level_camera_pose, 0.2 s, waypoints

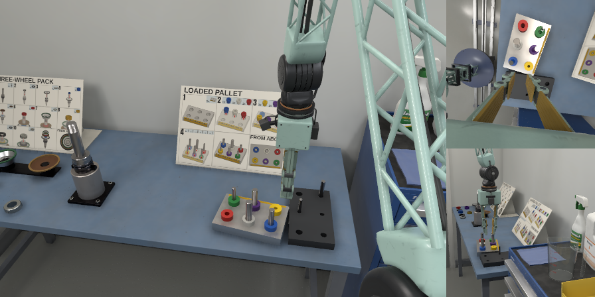R 167 650 759, 0 100 0, 17 0 99, 34. Base. Camera 816, -1 56 83, 100 2 0
R542663440500600500517500599034 B500500500

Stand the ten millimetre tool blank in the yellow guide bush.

R552668447500600500517500598034
